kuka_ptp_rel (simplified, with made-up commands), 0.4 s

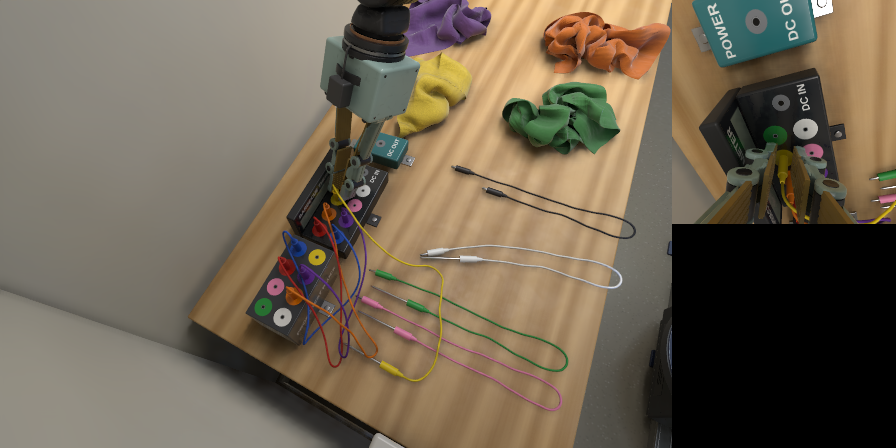R joints -6 65 64 32 46 -83, 1070 242 63, 12 39 -91, -93 38 4, 19. Torso joints 183. Base. Camera 825 552 615, 34 -36 -87, -87 -47 -14

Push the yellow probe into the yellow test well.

PTP_REL {A1 -0.01, A2 -0.04, A3 0.11, A4 0.02, A5 -0.06, A6 -0.03}
GRIP(16.3)
